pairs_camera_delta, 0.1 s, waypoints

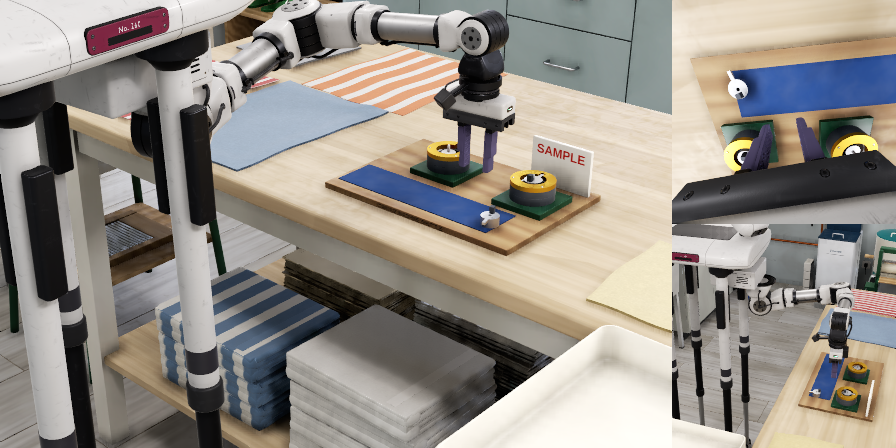R 237 -105 1890, 1 89 45, -81 -26 52, 34. Base. Camera 834, -1 -90 -44

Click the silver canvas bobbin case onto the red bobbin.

position x=+18 y=+44 z=-59 rotation rx=-0.5 ry=-3.4 rz=-2.0 | base forward=+0 left=+0 turn_left=+0.0
